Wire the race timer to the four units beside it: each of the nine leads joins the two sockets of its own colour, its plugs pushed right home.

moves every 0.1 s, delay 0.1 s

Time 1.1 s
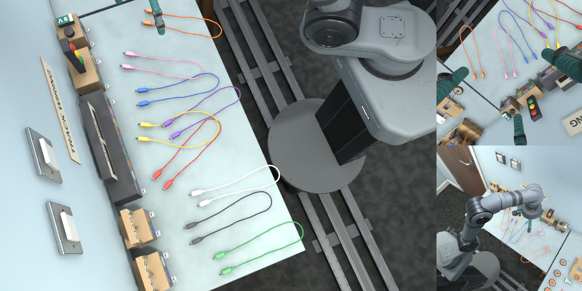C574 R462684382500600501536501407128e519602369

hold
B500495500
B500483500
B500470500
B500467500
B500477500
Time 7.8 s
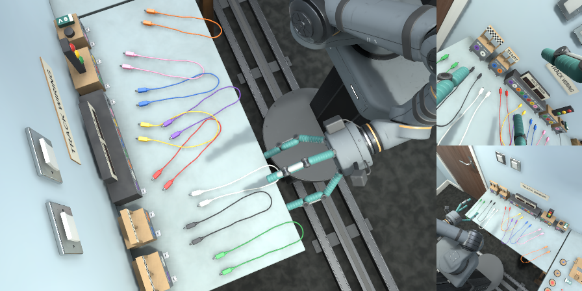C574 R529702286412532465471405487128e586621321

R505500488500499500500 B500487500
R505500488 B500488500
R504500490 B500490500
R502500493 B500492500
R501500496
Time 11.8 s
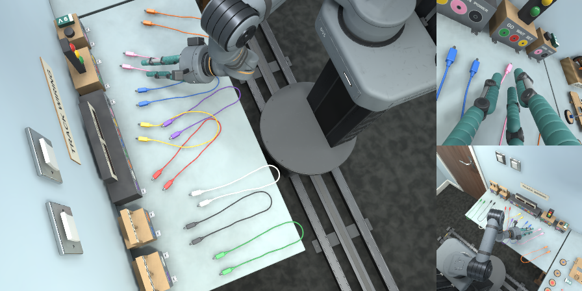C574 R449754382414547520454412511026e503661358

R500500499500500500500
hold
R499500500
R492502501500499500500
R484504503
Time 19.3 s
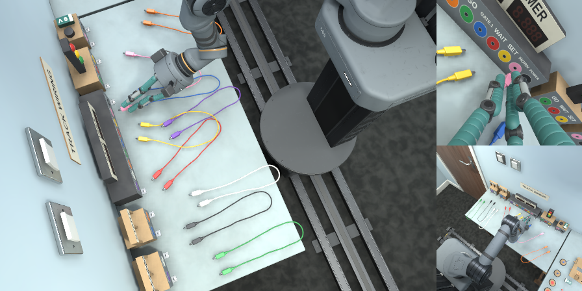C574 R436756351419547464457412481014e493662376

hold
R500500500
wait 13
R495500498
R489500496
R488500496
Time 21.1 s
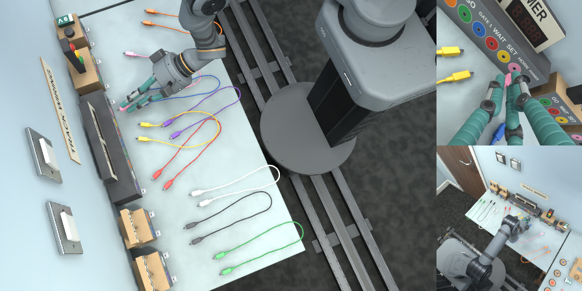C574 R433756350419547464457412481014e492662376

R491501496
R493500497
R493500497
R488499494
R485497492
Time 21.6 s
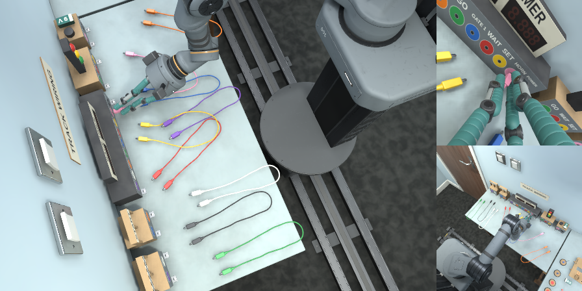C574 R430756349420548464456412481014e491662375

R484497492
R486496492
R485496491
R486496492
R492498495499499504500
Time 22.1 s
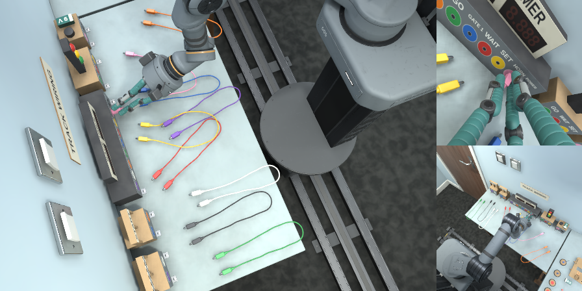C574 R429756348421550465454414481014e490660375

R497500498
R498500498
hold
hold
hold
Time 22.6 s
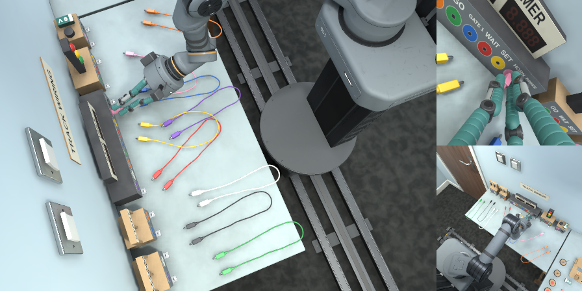C574 R429756349419548465456412481014e491662375

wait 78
R500501500500500500500
hold
hold
hold
hold
R499500500500500500510
R499500500500500500507
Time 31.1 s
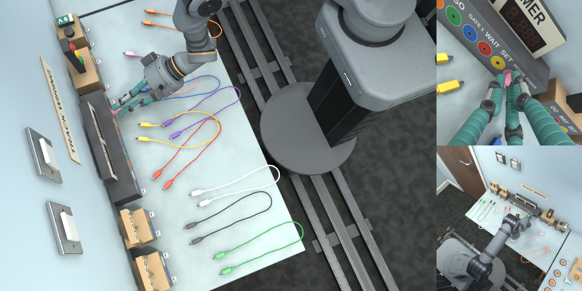C574 R429756349419547465457412481014e491662375

hold
R500500500
R506496503
R516487509
R522482519500503501505
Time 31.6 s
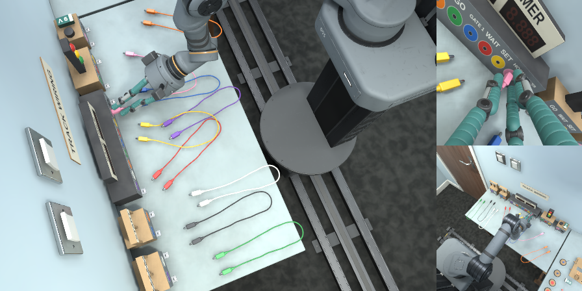C574 R432754350419548465456412481021e492659376

R523483531500510501500
R519489539499516500500
R513495540499519500500
R509499540500520500500
R508500538501519501500
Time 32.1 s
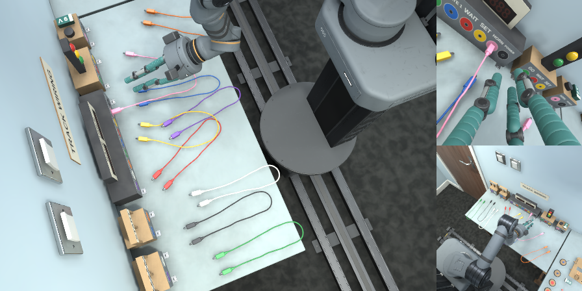C574 R441749369413547487453412494026e498655375

R508501539501519501500
R509504540500520500500
R509509540500518500500
R508515538500515500500
R506514529500511500500
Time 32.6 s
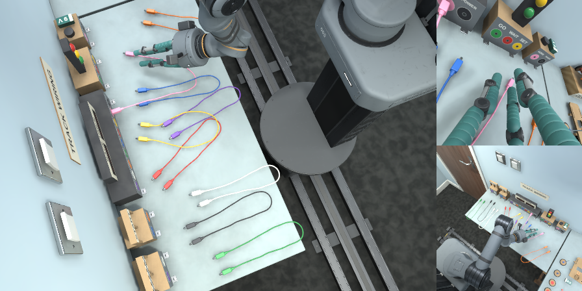C574 R445753390413547515454412509026e501659373

R503507513
hold
hold
R500500500
R495502501500499500500
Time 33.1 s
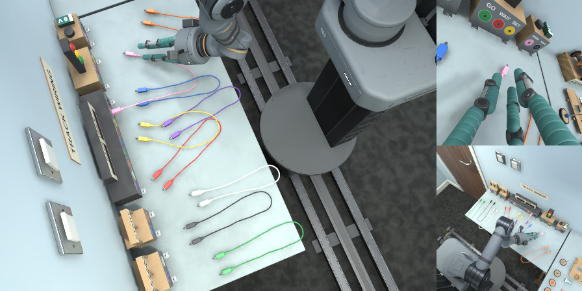C574 R446754393414547519454412511026e500661373

R487504503500498500500
R481508504500497500500
R478511505500495500500
R480513504500495500500
R486514503500496500500
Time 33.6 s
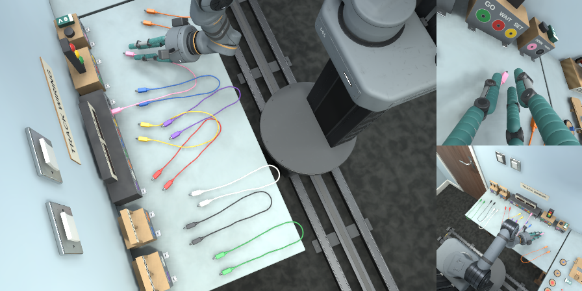C574 R437759396413547514454412508026e496665382

R492512500500497500500
R496510500
R498506500500499500474
R500504501
R500504501
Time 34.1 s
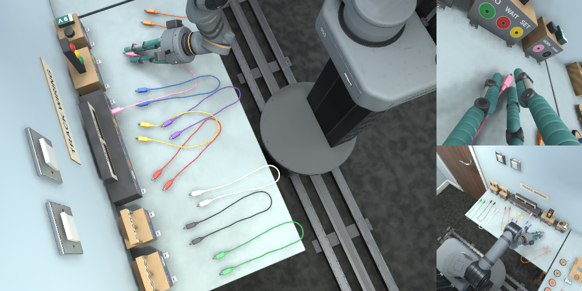C574 R434763395412546511454411506021e495670385

hold
hold
hold
hold
hold
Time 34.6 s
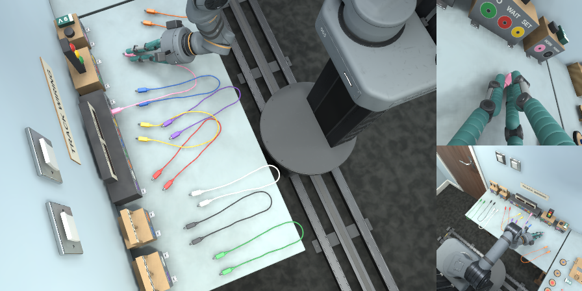C574 R434764395412546511454411506014e495670385

hold
hold
hold
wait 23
R500488503500499499500
R499474505500498499500
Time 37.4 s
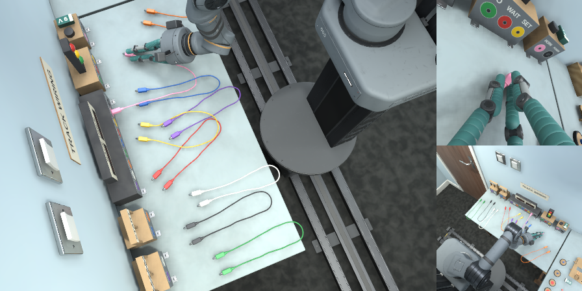C574 R434762396412547511454412506014e494668386

R496461506500492500500
R491457509500486500500
R484464515499482500500
R477475520499482500500
R472488523499481501500
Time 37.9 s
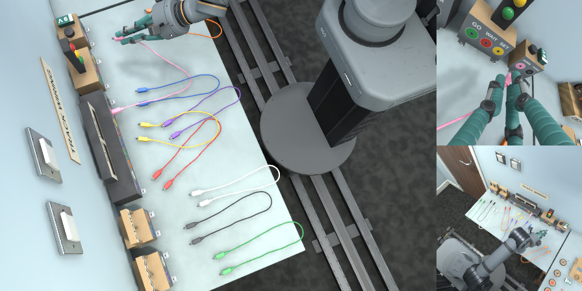C574 R428744402412547491453412495014e495649409

R470500523500481500500
R470515522500481500500
R472526518500483500500
R479531512500488500500
R485528506501493500500
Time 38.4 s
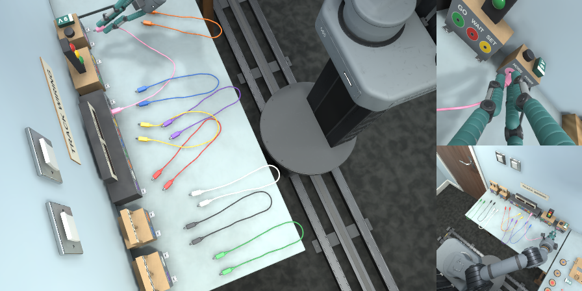C574 R413752412419547464457412482014e495662431

R492516502501497500500
R498506500
hold
hold
hold
